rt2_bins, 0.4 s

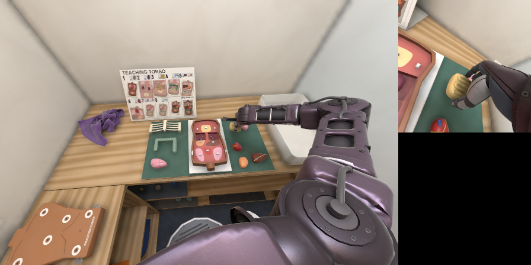R 481 -404 105, 0 0 -100, 79 -61 0, 36, tips 13 6 105, 13 72 106, 6 37 56, -8 34 51, -18 34 46. Base. Camera 120 -33 675, 56 -24 -79, -40 -91 0

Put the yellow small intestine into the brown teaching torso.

0 135 138 122 128 128 130 189 128 128 128 128 128 128 128 128 128 128 128 128 128 128 128 128 128 128
